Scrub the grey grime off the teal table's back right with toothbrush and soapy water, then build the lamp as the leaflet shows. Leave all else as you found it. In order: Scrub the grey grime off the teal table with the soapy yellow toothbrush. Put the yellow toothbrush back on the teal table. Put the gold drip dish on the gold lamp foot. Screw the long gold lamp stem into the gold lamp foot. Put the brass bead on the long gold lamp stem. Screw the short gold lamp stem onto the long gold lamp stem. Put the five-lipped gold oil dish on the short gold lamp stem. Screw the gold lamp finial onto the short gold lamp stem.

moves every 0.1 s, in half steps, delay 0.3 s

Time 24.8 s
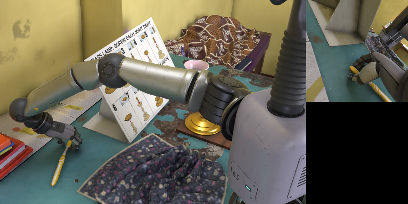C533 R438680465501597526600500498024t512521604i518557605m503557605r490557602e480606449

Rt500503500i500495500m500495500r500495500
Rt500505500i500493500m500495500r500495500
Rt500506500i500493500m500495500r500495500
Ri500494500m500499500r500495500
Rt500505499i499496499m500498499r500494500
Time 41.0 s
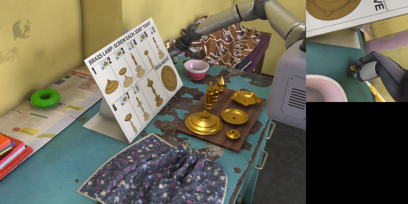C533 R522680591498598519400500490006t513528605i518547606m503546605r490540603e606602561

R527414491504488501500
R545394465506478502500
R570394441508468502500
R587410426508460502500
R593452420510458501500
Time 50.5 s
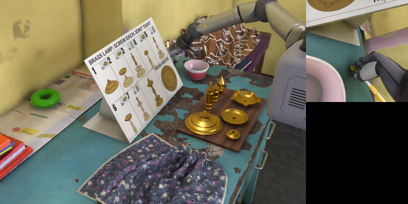C533 R523680594497598519401500488006t512528605i518547606m503546606r489541603e607604561

R506476510
R503482503
hold
hold
hold
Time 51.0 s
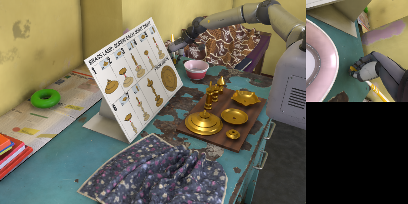C533 R528677603498598519401500488006t512528605i518547606m503546606r489540602e610606562

hold
hold
hold
R501470498
R505442495500494500500
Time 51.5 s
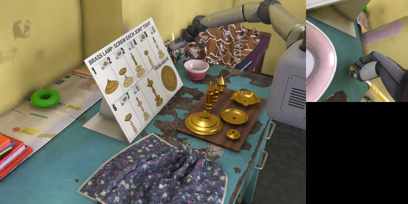C533 R528676603498598519401500488006t512528605i518547606m503546606r489540602e610606562

R531420477495472496500
R562418457490444493500
R587424439484418489500
R601436426481404486500
R607446420480396482500
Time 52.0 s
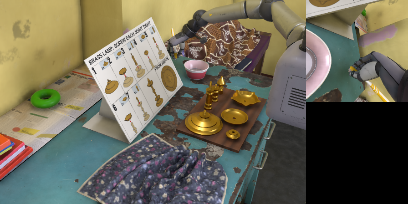C533 R530669602497598518402501483006t512528605i518547606m503546606r489540602e613603562

R610452416481394478500
R611456415484392475500
R611456415487392473500
R611458415489394472500
R611458415492394471500t501521492m501493497
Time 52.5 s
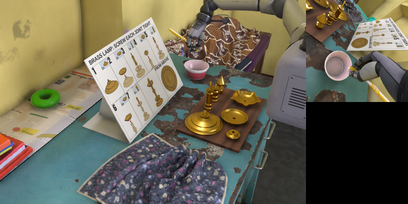C533 R551655587500600505435504424006t512528605i518547606m503546606r489540602e623601563

R606460417493400473500
R596464425496408476500
R575472440499428481500e531490494
R556480455500446485500e523480492
R532488474500470492500e512480493
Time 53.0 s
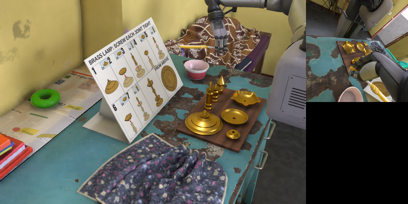C533 R575646568517598505510503401006t512528605i518547606m503547606r489540602e630598562

R514494487499486496500e505486495
Re498496499
hold
hold
hold
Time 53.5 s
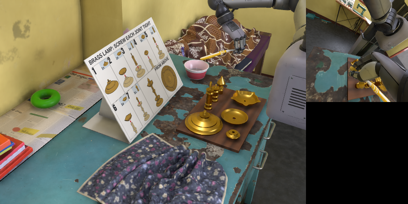C533 R587642560522597512546501411006t512528605i518547606m503547606r489540602e635595560

B501502505
B503506514
B506510524
B508514533
B510518542
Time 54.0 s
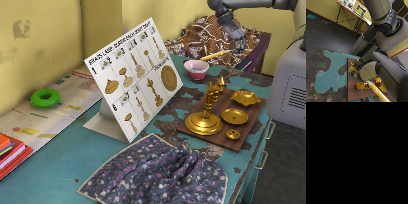C533 R586642560523597512547500412006t512528605i518547606m503547606r489540602e634595560

B511522550
B512525558
B514528564
B515530569
B516532574
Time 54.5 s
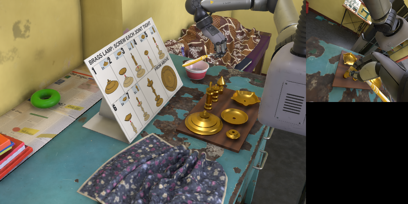C533 R563642549521597515559500419006t512528605i518547606m503547606r489540602e610595557

B516533578
B517534579
B517535580
B517535580
B516534578
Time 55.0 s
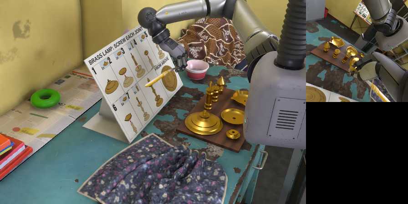C533 R523642521516597520578500438006t512528605i518547606m503547606r489540602e567595540

B515532574
B515531570
B514528565
B513525559
B511522552
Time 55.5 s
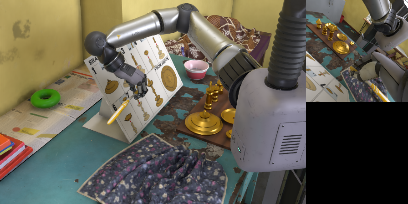C533 R490642478510597524593500463006t512528605i518547606m503547606r489540602e526595509

B510519544
B508515535
B506511526
B504507516
hold
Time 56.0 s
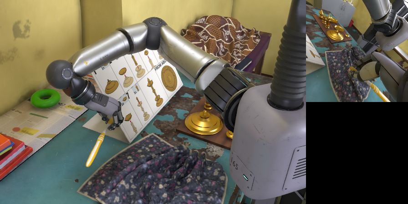C533 R475642442504597526599500484006t512528605i518547606m503547606r489540602e503595480

hold
hold
R486512515e499496498 B500500500
R464528533500498500500e497488492
R441548557500496500500e492478482
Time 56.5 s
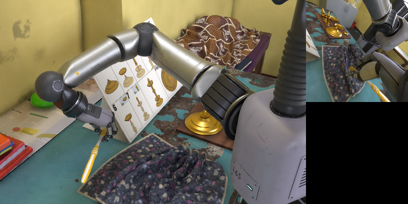C533 R472642432503597526599500489006t512528605i518547606m503547606r489540602e498595472

R424562576498494501500e483470468
R413570588499494503500e472474454
R408572591499494503500
R407574594499492503500
R409576593499492503500
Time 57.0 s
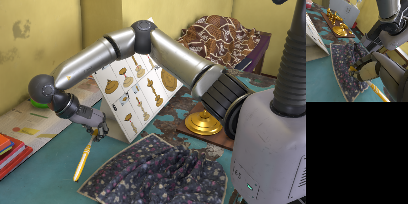C533 R464650441503597525600499491006t512528605i518547606m503547606r489540602e497592469

R418574582
R433570566501494504500
R458566539
R481564519
R495552504
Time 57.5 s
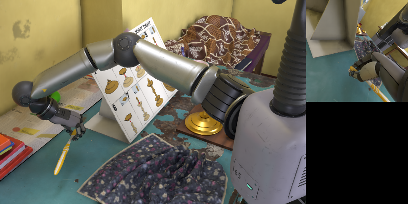C533 R444666461502597523600499495006t512528605i518547606m503547606r489540602e487598457

R501540502
R502522499
hold
hold
hold
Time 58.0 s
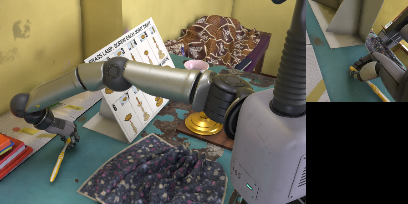C533 R438679467500597524600500497006t512528605i518547606m503547606r489540602e482610450

Rt500511497i500493498m501497499r500499500
Rt500501500i500499500m500500501r500501500
Rt500499500i500501500m500502500r500502500
Rt500498500i500503500m499503500r500504500
Rt500497500i500504500m500505500r500504500
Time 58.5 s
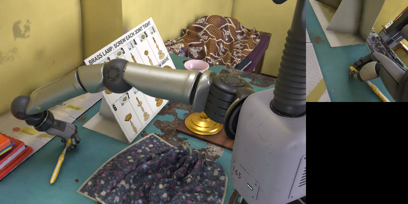C533 R438680467500597524600501497007t512528605i518547606m503546605r489540602e482610450

Rt500494499i500510499m500510500r499513500
Rt500486499i500516499m500520500r499526501
Rt500481499i500521499m501526499r500534498
Rt500486500m501523499r501530498
Rm501512499r502523496
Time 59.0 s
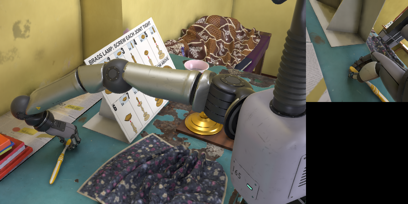C533 R438680467500597524600501497015t512523605i518552606m503550605r489545602e482610450

Rm500501500r502513497
Rm499497501r500498501
Rm499496501r499493503
Rm499496501r499489503
R501498497
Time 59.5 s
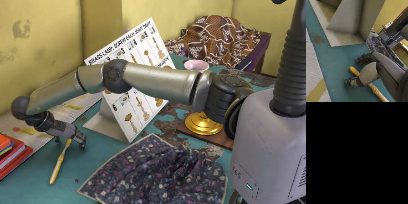C533 R438681467500597524600501497056t512506605i518573605m504576604r491583599e482610450

R501496497m500497501
R500494500m500497501
R502488499
R502478499m500501500
R502464499
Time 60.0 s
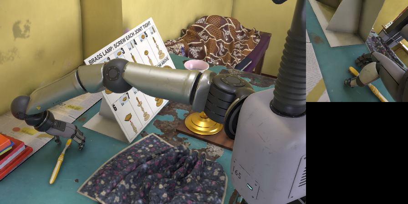C533 R438680466500597524600501497054t512506605i518573605m503572605r490574602e482610450

R503452497
R505440496500498500500
R515442482497482497500
R535456459494456494500
R553472436491432490500
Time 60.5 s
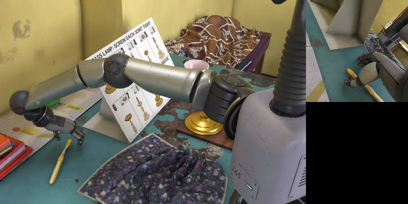C533 R438675466500597524600501497054t512506605i518573605m503572606r490573602e483607452

R563486422489418491500
R567492417486414490500
R569496416485412488500
R569496416487412487500
R567496417487410487500
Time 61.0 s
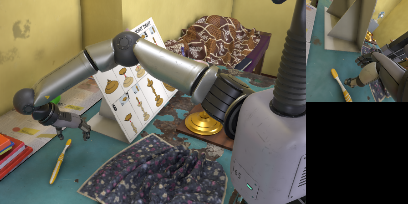C533 R445666457496598519595498531054t512506605i518573605m503572606r490573602e489594459

R564496418488414489500
R559496424488420489500
R549498438489434491500
R537498454492452494500
R524498471494470496500
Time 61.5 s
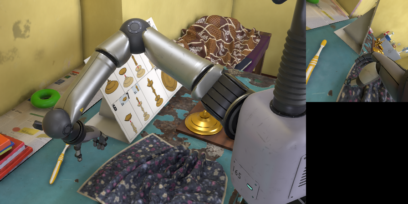C533 R459666439496600506554497584054t512506605i518573605m503572606r490573602e493588462

R513498483497484497500
hold
hold
hold
hold
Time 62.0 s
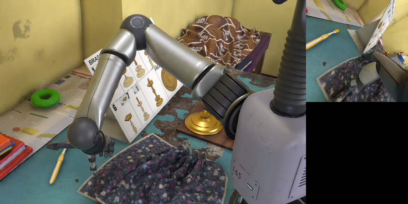C533 R467666429500600500521500598054t512506605i518573605m503572606r490573602e494585462

hold
hold
hold
R499500498
hold
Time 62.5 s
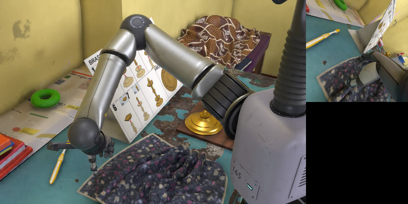C533 R467666429500600500520500598054t512506605i518573605m503572606r490573602e494585461

hold
hold
R502498499
R502490499e499490498
R502478499e499478498
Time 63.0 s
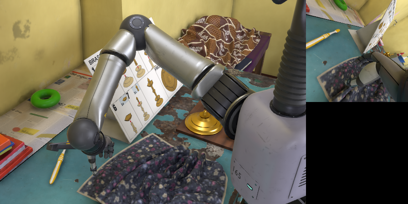C533 R467666428500600500520500598054t512506605i518573605m503572606r490573602e493585461

R501462497e499462498
R501450497e502452499
R502440499e505448503
R502442499e503450503
R502442499e503450503
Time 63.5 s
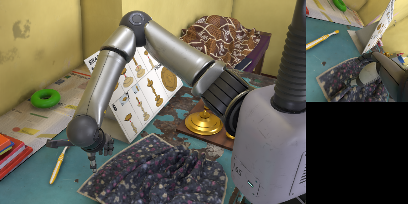C533 R467663429500600500520500598054t512506605i518573605m503572606r490573602e493582461

R501448497e500452500
R501450497e500452500
R501450497e500452500
R502454499e500452500
R502452499e500452500
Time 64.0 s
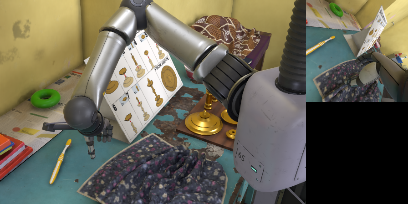C533 R467650429500600500520500598054t512506605i518573605m503572606r490573602e494571462

R502450499e500452500
R501450497e498452501
R501452497e497450499
R502458499e495452497
R502468499e497462497
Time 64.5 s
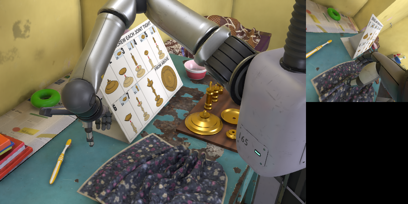C533 R467640429500600500520500598054t512506605i518573605m503572606r490573602e494560461

hold
hold
hold
hold
B497500499
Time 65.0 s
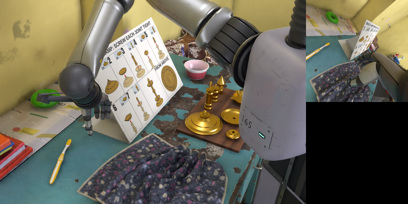C533 R467632429500600500520500598054t512506605i518573605m503572606r490573602e493551461

B490500496
B481499491
B471498486
B461497482
B453497478
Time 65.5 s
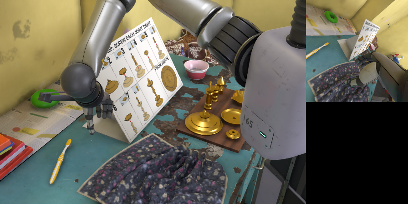C533 R469632430501600500521500598054t512506605i518573605m503572606r490573602e496551462

B447497475
B441497473
B436497471
B434498469
B433498468
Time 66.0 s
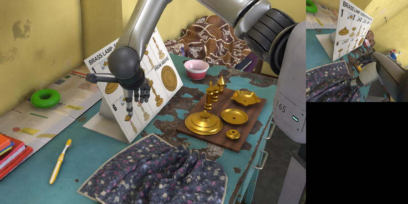C533 R495632450500600500529500596054t512506605i518573605m503572606r490573602e520551478

B432497468
B434497469
B437497470
B441497472
R498498497 B447497475
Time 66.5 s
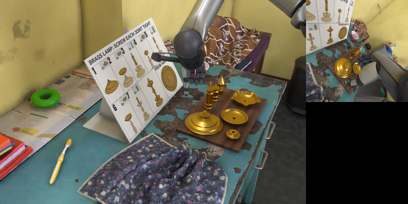C533 R535632475500600500540500592054t512506605i518573605m503572606r490573602e563551500

B454498479
B462498483
B471498486
B480498490
B490499495
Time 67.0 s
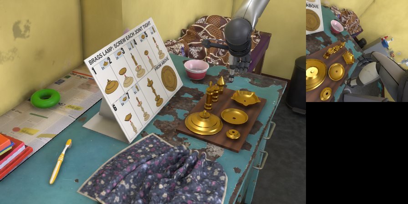C533 R570631492500600499548501587054t512506605i518573605m503572606r490573602e602551514

hold
hold
hold
hold
hold
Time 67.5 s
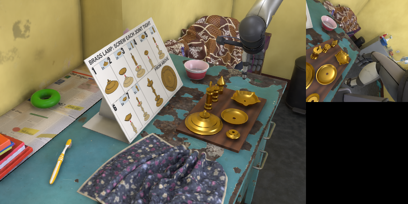C533 R578631496500600499551501586054t512506605i518573605m503572606r490573602e614551518

hold
hold
R499510498500484500500t500495500i500505501m500506500r500505500
R499524498498464501500t500487499i500513500m500514499r500514500
R499542498498440501500t500485499m500516500
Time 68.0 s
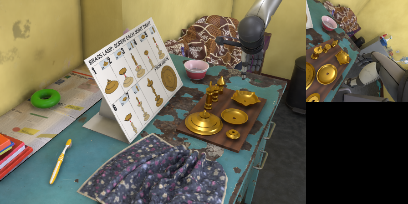C533 R578632496500600499551500586054t512506605i518573605m503572606r490573602e614551518

R498554497497422500500r500508500
R498562497497408500500i500505499m500505500r500505500
R498568497494402499500
R498570497494398499500
R498570497494396499500
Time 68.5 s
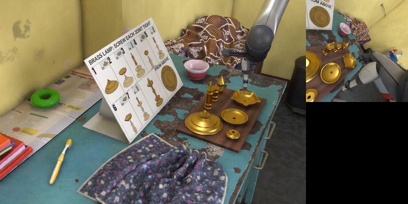C533 R577639496500600498515502599081t512491604i518585605m503588606r490586602e614552519

R496570495494396499500e525528526
R496570495496398498500e525528526
R498568497496406498500
R499564498497420500500
R499558498497448500500
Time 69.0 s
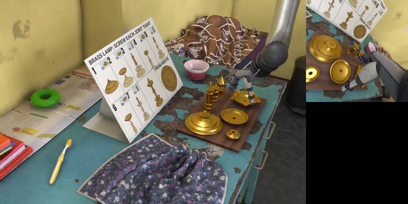C533 R576655495504600496441506581081t512490603i518589604m503589606r490589602e617557523

R499550498500474500500
R500532497
hold
R500502500498500501500
hold
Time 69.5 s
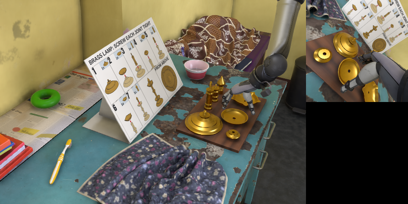C533 R576668495507600497412508547081t512490603i518589604m503589606r490589602e618563526

hold
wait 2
Rt501497499i500504498m500501499
Rt501490495i500511494m500507496r500504498
Rt500484490i499515491m500512493r500512494
Rt499482488i500518487m500518488r500515491
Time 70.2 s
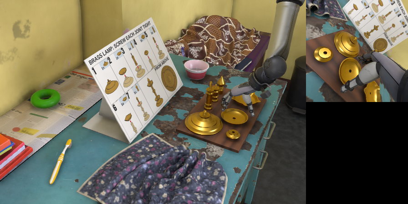C533 R576669495507600496412508546081t512490603i518589604m503589606r490589602e618564526

Rt500487489m500513491r500516489
Rm500511492r500509493
Rr500507494
Rt500499499
R500502497i500499500m500499500r500501499
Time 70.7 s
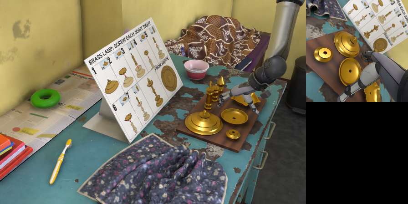C533 R576669495507600496412508546081t512472592i518607592m503605595r490604594e618564526

R500520497t500501501i500499501m500499501
R500540497
R500548497
R500542497e482534493
R500526497e490520497
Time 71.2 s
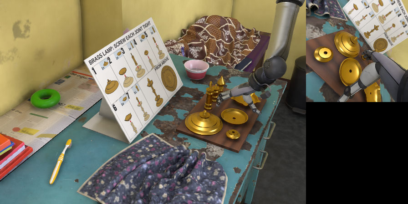C533 R576670495507600496412508546081t513469589i518609590m503610592r490610589e617565526

Re496512498
hold
hold
hold
Rt495503503i502498502m500498502r498498502
